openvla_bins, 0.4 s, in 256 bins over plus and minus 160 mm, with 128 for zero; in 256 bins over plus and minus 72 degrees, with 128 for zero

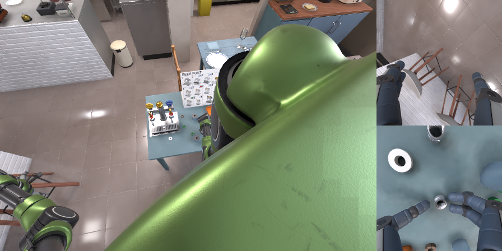R 148 52 1130, -12 48 87, -93 25 -26, 31, tips 0 -25 130, 12 24 131, -12 24 131. L -783 305 709, -44 24 86, 63 76 12, 126, tips 0 75 145, 12 -74 147, -12 -74 147. Base. Head -48 63. Camera 1816, 0 -45 -89

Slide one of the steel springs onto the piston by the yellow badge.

127 128 128 128 128 128 38 128 133 128 128 123 128 128 123 128 128 128 128 128 128 128 255 128 128 128 128 128 128 128 128 128 128 128 128 128 128
